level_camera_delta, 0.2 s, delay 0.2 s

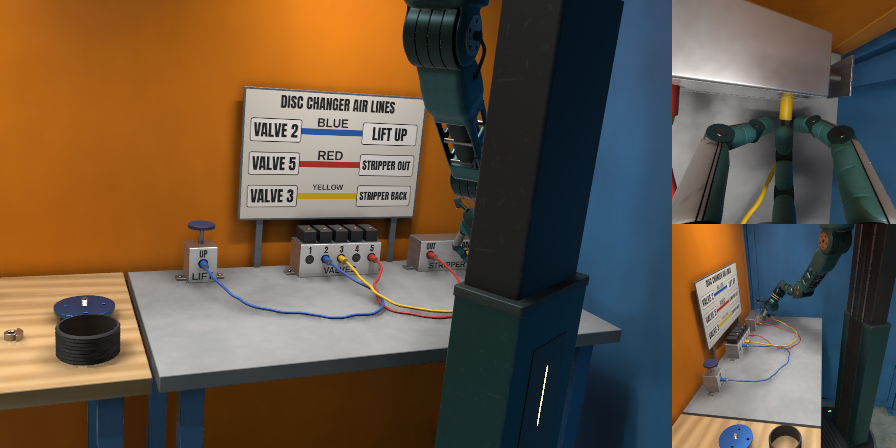R 394 458 1619, 12 87 48, 99 -11 -3, 20, tips 0 -22 152, 19 11 154, 10 -6 134. Base. Camera 1356, 2 24 97, 100 -8 0

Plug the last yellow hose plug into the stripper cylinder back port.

R503490496500500500499t500500500i499500499m500500500 B500500500
